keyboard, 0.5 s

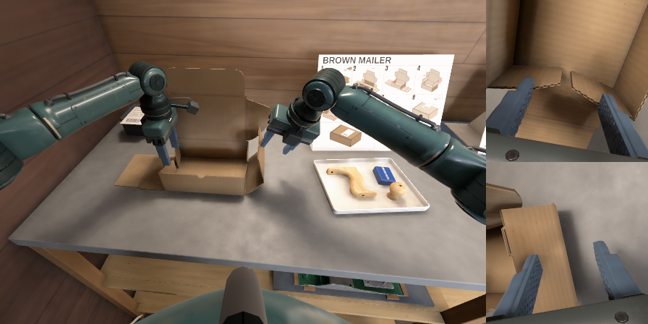R 87 358 448, -30 90 33, 94 34 -7, 54. L -205 392 462, 1 100 0, -7 0 -100, 66. Base. Head 0 43. Camera 475, 0 68 73, 100 0 0

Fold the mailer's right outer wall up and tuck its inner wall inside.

R> a40 f11 i11 e4 l2 z38
